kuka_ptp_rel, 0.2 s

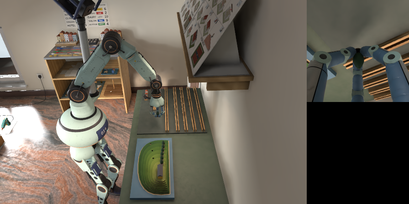R joints -19 31 112 -2 34 -25, 432 156 937, 0 1 -100, 70 71 0, 9, tips 0 -12 146, 12 6 146, -11 6 146. Torso joints 320. Base. Camera 821 -1022 1909, -27 77 -57, 95 29 -6

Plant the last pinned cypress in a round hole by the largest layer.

PTP_REL {A1 5.91, A2 0.64, A3 -1.40, A4 0.77, A5 0.39, A6 -6.09}
GRIP(0.0)
